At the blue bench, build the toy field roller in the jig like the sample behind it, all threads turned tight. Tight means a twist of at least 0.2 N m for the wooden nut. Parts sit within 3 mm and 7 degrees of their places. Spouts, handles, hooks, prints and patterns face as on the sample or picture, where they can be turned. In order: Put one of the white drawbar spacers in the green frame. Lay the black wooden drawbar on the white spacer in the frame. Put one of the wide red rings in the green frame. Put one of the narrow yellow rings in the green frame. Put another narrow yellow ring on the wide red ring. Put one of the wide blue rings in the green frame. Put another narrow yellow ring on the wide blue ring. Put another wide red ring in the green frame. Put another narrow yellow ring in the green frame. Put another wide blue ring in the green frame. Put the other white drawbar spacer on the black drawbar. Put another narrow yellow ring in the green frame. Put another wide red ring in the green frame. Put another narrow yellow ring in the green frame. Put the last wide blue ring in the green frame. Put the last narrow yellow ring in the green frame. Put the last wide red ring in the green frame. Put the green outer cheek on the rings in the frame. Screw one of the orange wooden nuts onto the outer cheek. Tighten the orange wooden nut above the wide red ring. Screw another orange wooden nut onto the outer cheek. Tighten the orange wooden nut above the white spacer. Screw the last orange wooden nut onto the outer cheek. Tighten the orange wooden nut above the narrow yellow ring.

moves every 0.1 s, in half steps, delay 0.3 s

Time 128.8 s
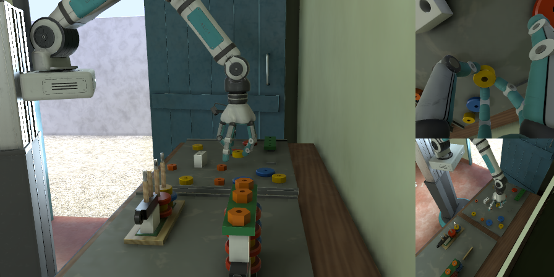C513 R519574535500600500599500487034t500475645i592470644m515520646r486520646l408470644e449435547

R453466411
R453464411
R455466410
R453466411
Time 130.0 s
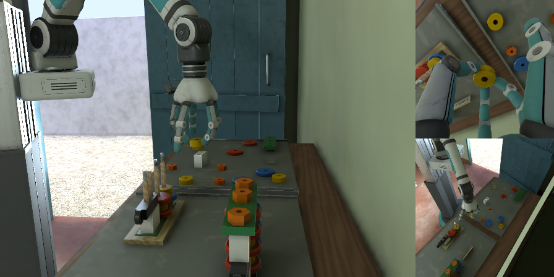C513 R490552475500600500599500487034t500475645i590471645m515520646r486520646l411471645e427424522

R453486411
R454490413
R461498428
R472508452
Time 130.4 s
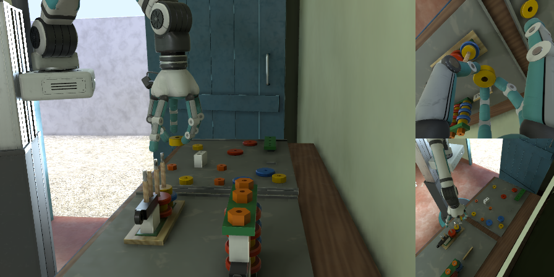C513 R481547457500600500599500487034t500475645i590471645m515520646r486520646l411471645e423425516

R485510476
R496504493
hold
hold
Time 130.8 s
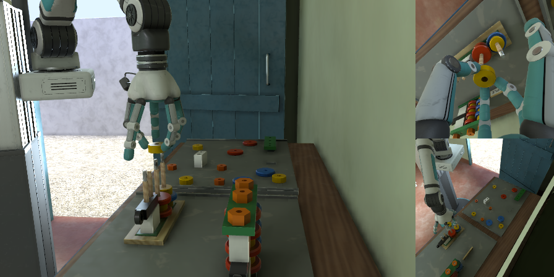C513 R473547441500600501599500487034t500475645i590471645m515520646r486520646l411471645e420429508

hold
R498498501
R498500501
R498508501
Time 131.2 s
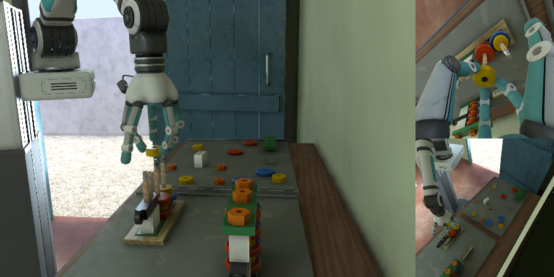C513 R472548440500600500599500487034t500475645i590471645m515520646r486520646l411471645e420430508

R498516501
R498522501
R499528503
R498534504i499500500r503495498
R497542502
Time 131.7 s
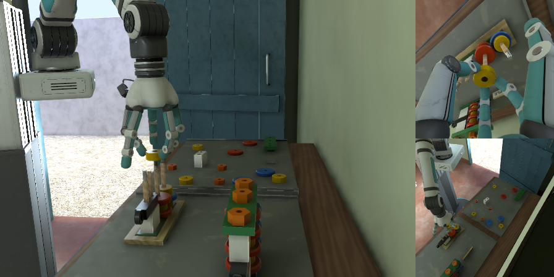C513 R472552440500600500599500487034t500475645i590471645m515520646r486520646l411471645e421431507

R498554501
R498562501
R498552501
R498534501
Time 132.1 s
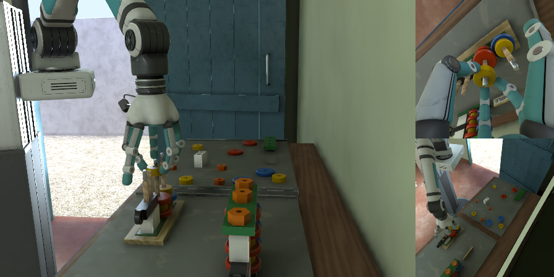C513 R472562440500600500599500487034t500475645i589471645m515520646r485520646l411471645e423436504

R499516503
hold
R498498501
hold
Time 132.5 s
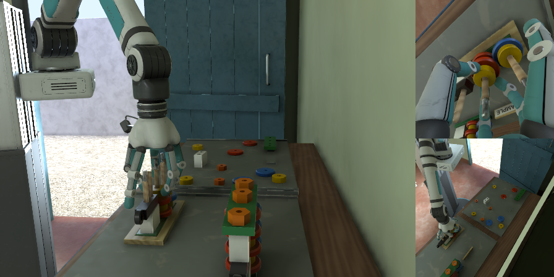C513 R472570440500600500599500487034t500475645i589471645m515520646r485520646l411471645e425441501

Rt500505498m497496498r502496498
Rt500502499m499499499r501499499
R498500501t500499500m500501500r500501500
hold
R498496501t500499500m501501500r499501500
R498478501t500499500
R499456503t500497500m502502500r498502500
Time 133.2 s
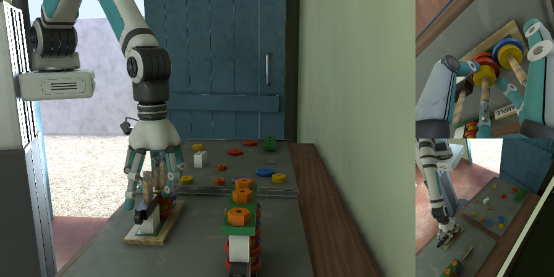C513 R472571440500600500599500487036t500474646i589471645m515521646r485521646l411471645e425441501

R499428503t500493500i508497496m504506500r495506500l492497496
R502410506t500489501i513496492m506509501r494509501l487496492
R517414523500498500500t500488501i513496492m507511501r492511501l484495489
R535434544t500487500i513496492m508511500r493511500l486495489
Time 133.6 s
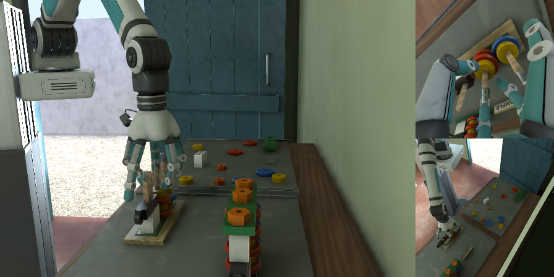C513 R472562440500600500599500487043t500470646i590470644m517523646r483523646l409470645e423436504

R554468563t500491500i509497494m506508500r494508500l489496491
R566500574501498502500i508497493m504505500r496505500
R568518578i505499496l496499497
R568522578i504499497
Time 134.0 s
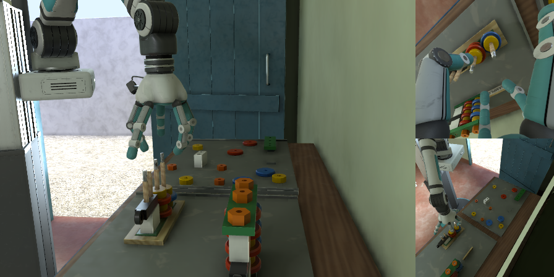C513 R478548446500600499599499488070t500456646i606465635m525534647r475534647l393465634e422429510

R566526579l499500499
R565530577501498497500i503499497
R563534576
R563532576500498500500
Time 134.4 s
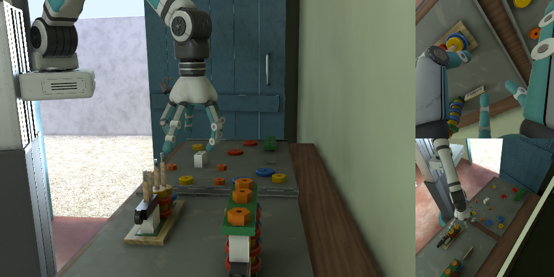C513 R493552464499600500599501488077t500454646i610464632m527538647r473538647l388463630e429430517

R564534575500498500500
R566534574l499500500
R564534575501498497500
R563532576
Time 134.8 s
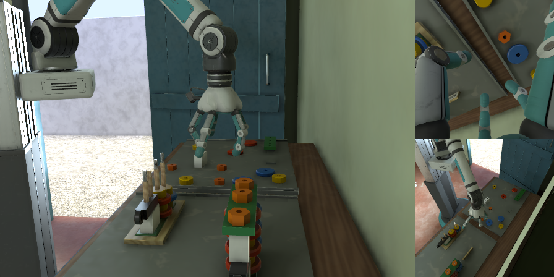C513 R510561483499600500599501490077t500454646i612464630m527538647r472538647l388463629e441436524

R563534576500498500500
R563534574500498500500
R562534572
R556534566501498497500
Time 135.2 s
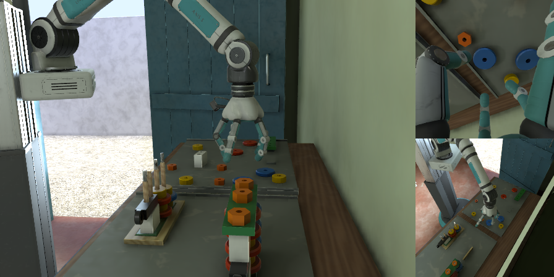C513 R523568497500600500600500491077t500454646i612464629m527538647r472538647l387463629e448442529

R539532546
R521528525
R506516510
hold
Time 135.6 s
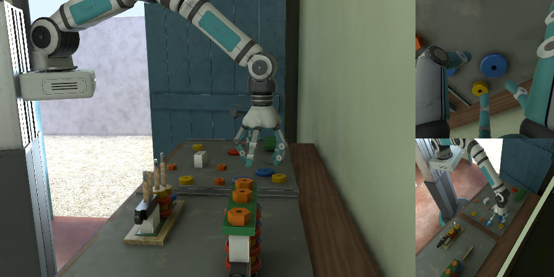C513 R537577513500600500600500492077t500454646i612464629m527538647r472538647l387463629e458455537

hold
hold
hold
R498512501t500503500m498497500r502497500
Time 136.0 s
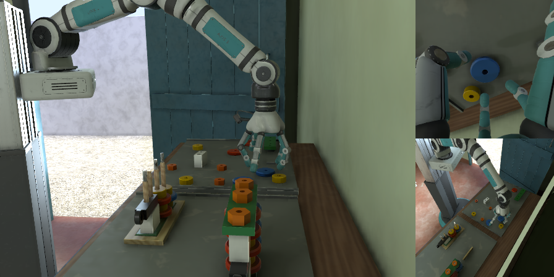C513 R538580514500600500600500492077t500454646i612464629m527538647r472538647l387463629e459457538

R498524501t500506500m496494500r504494500
R498526501t500509500m494492500r506492500
R499516498t500511500m493491500r507491500
R497508499t500503500m499499500r501499500
Rt500504499i498500502m497496499r503496499l502500501
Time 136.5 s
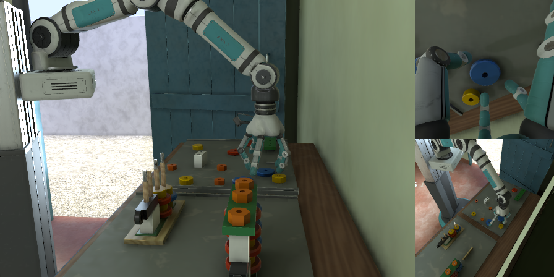C513 R538583514500600500600500492071t500456646i612464629m526535647r474535647l387463629e459459538

Rt500507498i494502505m495494498r505494498l505501504
Rt500509497m495492497r506492497l506502505
Ri494502505r504494498l506502505
R497494499i494502505l506502505
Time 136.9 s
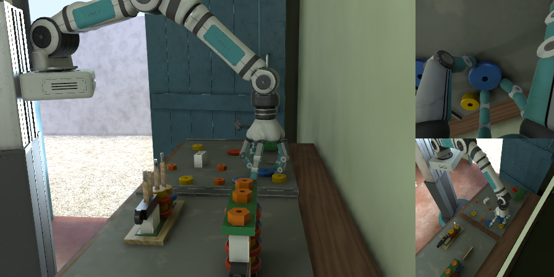C513 R538585514500600500600500492057t500464646i612463630m521529646r479530647l388464630e460461537

R497478499i494502505l506502505
R495458496i494502504l506502504
R474444478i494502504l506502504
R453438459i495502503l506502504
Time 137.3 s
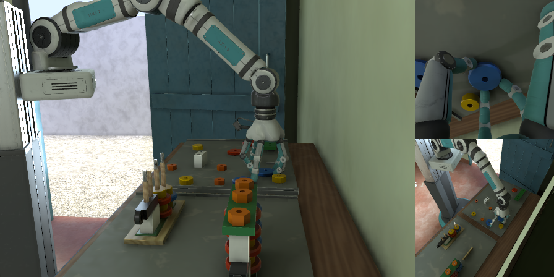C513 R538585514500600500600500492052t500466646i605466636m520528646r480527646l395466635e460461537

R439442444500502500500i495502503l507502504
R430452435i496501502l507502504
R427458433501502502500i496501502
R427458433i496501502l504502502
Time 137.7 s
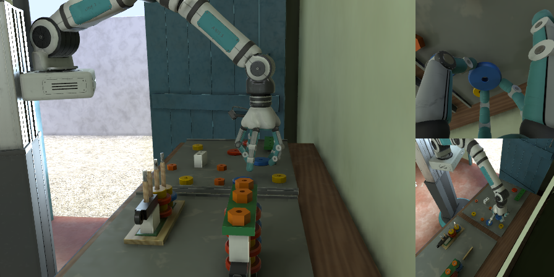C513 R533574509501600500600499492052t500466646i598468641m520528646r480527646l402468640e455451535

R428458435498502501500
R428458435498502501500i497501501r504495498l502501501
R428458435
R427458433501502502500i498501501l501500500
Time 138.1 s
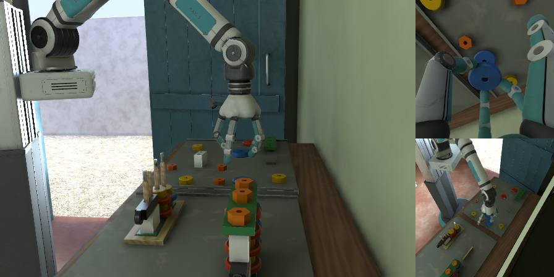C513 R516563492500600500600500491052t500466646i592470644m520528646r480527646l409470644e443436528

R427460433
R427462433498502501500
R425466434498504501500
R424470432
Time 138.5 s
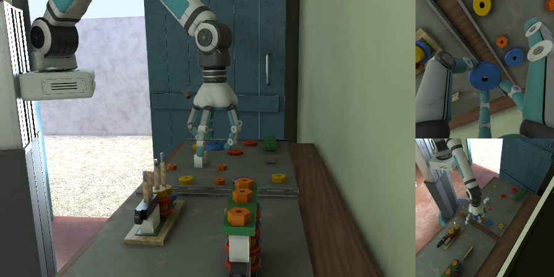C513 R502556479500600500599500490052t500466646i590471645m520528646r480527646l410471645e435430524

R424478432
R430486435500502500500
R448502455
R467510474
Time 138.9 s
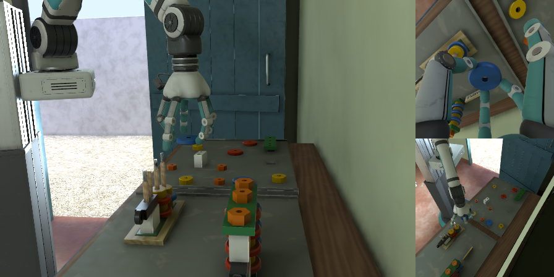C513 R486548464500600500599500488052t500466646i589471645m520528646r480527646l411471645e425425519

R486508490
R496502498498500501500
hold
hold
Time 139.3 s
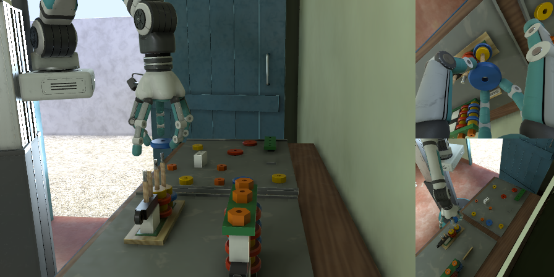C513 R474549453500600501599500487052t500466646i589471645m520528646r480527646l411471645e420425514

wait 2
R499496503
hold
R498498504
hold
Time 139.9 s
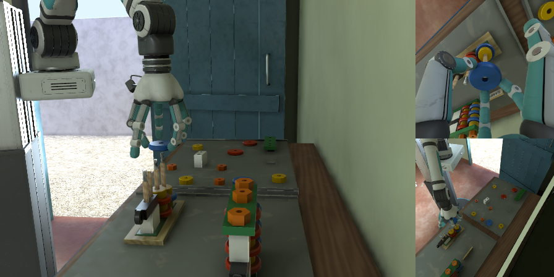C513 R474549452500600500599500487052t500466646i589471645m520528646r480527646l411471645e420425514

hold
R499506503
R498516504
R497524502
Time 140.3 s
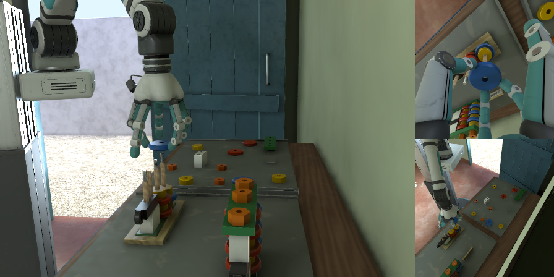C513 R474549453500600500599500487052t500466646i589471645m520528646r480527646l411471645e420425514

R497526502
R497532502
R499540503
R499554503
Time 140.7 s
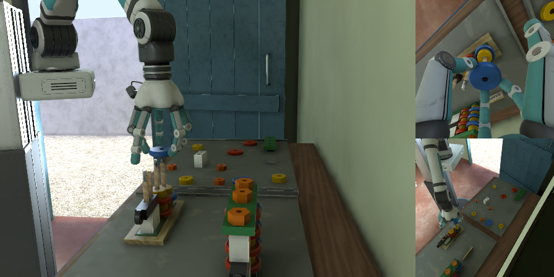C513 R474554453500600500599500487052t500466646i589471645m520528646r480527646l411471645e421427512

R498562501
R498552501
R497536502
R498516504
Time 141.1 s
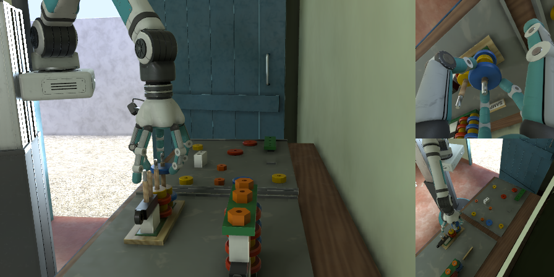C513 R474564453500600500599501487052t500466646i589471645m520528646r480527646l411471645e424431510

hold
hold
R498498501
Rt500506498m497495499r503496499
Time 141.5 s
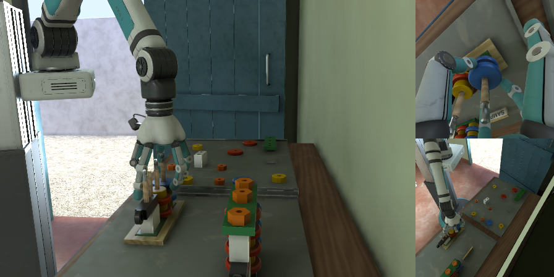C513 R474571453500600500599500487052t500466646i589471645m520528646r480527646l411471645e426436507

Rt500502500m499498500r501499500
R498498501t500499500m500501500r500501500
hold
R498496501t500499500m500501500r499501500
R498480501m501501500
R498458501t500497500m502502500r498502500
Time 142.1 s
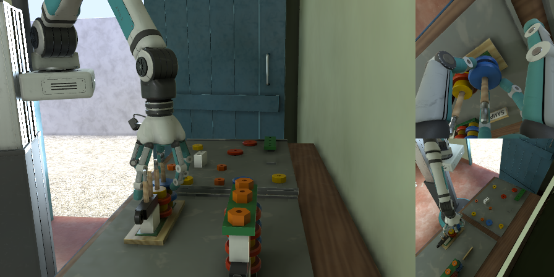C513 R474571453500600500599500487054t500465646i589471645m521529646r480528646l411471645e426436507

R498432504t500496500m503503500r498503500
R499416510t500496500i510497495m502503500r497504500l490497495
R506432539500502500500t500497500i513496492m502503500l487496492
R513462570500504500500i513496492l487496492
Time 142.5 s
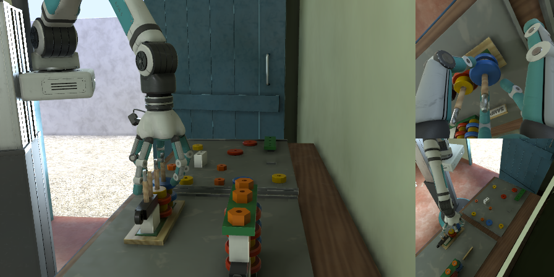C513 R474567453500600500599500487057t500464646i589471645m521530646r479529646l411471645e425433508

R519492590500504500500i512496491l488496491
R519512597500506500500t500499500i511496492
R518520600502506499500i509497493l493498495
R518518600502504499500
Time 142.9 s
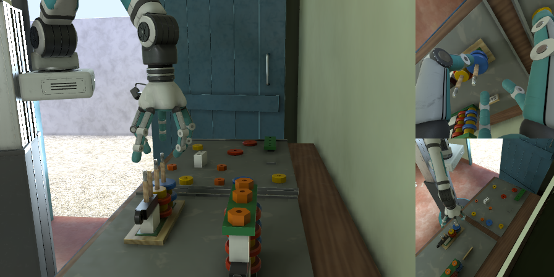C513 R476553463500600499599500485066t500459646i602467638m524533646r476533646l398467637e422422519

R518518600500504500500l496499497
R520520599500506500500
R520520599502506499500l498499498
R517518598502504499500
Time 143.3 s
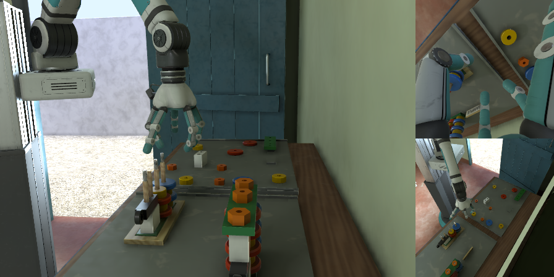C513 R480557483500600500598500481067t500459646i612464630m524534646r476533646l390464631e424420526

R517518598502504499500
R519520597502506499500
R519520597500506500500
R517520598501504502500
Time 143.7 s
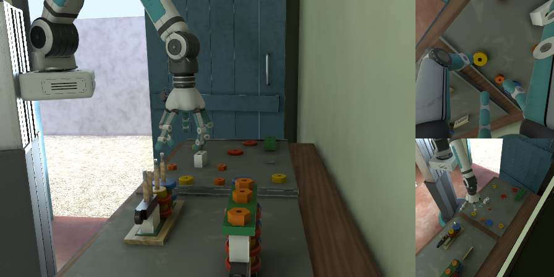C513 R484562505500600499597500477067t500459646i612464630m524534646r476533646l387464629e428419535

R518520595502504499500
R516520585502504499500
R510522560502504499500
R504524533
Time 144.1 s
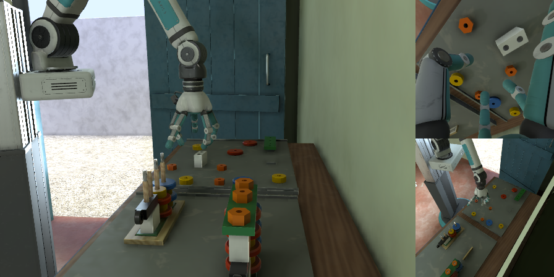C513 R489566527499600499596501473067t500459646i612464630m524534646r476533646l387463629e434420544

R500514512
R499504503
hold
hold
